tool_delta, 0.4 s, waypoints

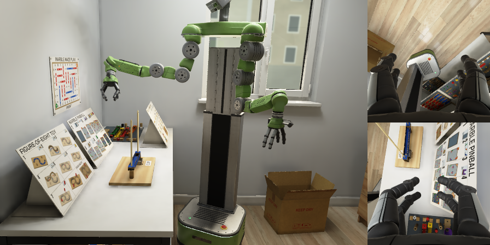R -457 240 1701, 10 84 -53, -99 3 -14, 36, tips 18 -26 146, 18 26 146, -18 26 147, -18 -26 146. L 520 427 1439, 0 100 0, -74 0 -67, 126, tips 18 74 147, 18 -74 147, -18 -74 147, -18 74 147. Base. Camera 1350, 1 22 98, 100 -4 0

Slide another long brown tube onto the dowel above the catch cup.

R428525423459522551501t500500499i500500500m500500500r500501500 L501500501500500500500 B500500500
